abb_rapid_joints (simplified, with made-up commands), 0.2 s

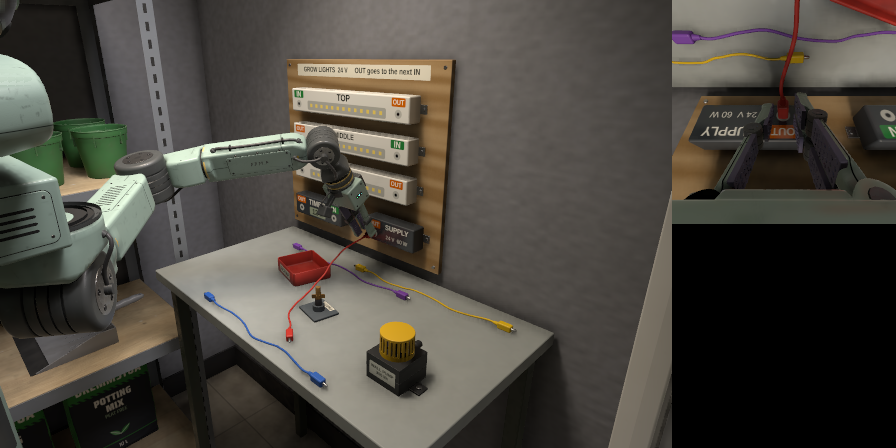R joints -51 99 83 95 -80 -73 -42, 879 21 923, 51 -4 -86, 8 100 0, 24. Torso joints 609. Base. Camera 80 -639 1323, 68 64 -35, 68 -73 -2
MoveAbsJ [-51.4,99.0,82.8,94.6,-79.7,-72.8,-41.5], v10, fine, tool0;
g_MoveTo 24.1;
Set_torso [609.4];
Set_base [0.0,0.0,0.0];

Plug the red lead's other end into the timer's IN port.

MoveAbsJ [-51.4,99.1,82.9,94.6,-79.6,-72.9,-41.6], v10, fine, tool0;
g_MoveTo 28.0;
Set_base [0.2,0.0,0.0];
